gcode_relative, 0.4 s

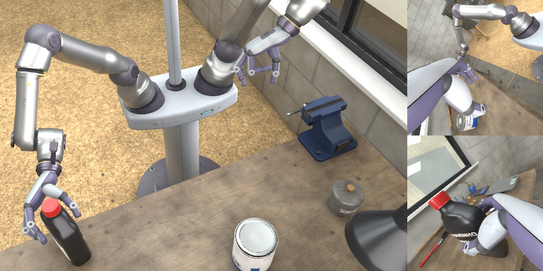R 604 -503 1014, 87 39 -31, 41 -91 0, 81, tips 17 2 136, 27 100 138, 5 100 138, -16 100 134. L 459 101 1198, 29 -9 -95, 29 96 0, 66, tips 16 -10 137, 26 -92 138, 6 -93 138, -11 -30 88. Camera 1166 -329 1881, -62 24 -75, 35 94 0

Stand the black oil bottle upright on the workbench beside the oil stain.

T1 G91 G1 X-31.2 Y-13.2 Z11.5 A0.0 B0.0 C0.0 S105.6
T1 M100 (thumb) -0.1 -14.2 -0.7
T1 M100 (index) 0.8 14.2 -0.9
T1 M100 (middle) 0.0 15.4 0.0
T1 M100 (ring) -1.7 13.7 0.1
T2 G91 G1 X0.3 Y0.0 Z-0.1 A0.0 B0.0 C0.0 S65.9
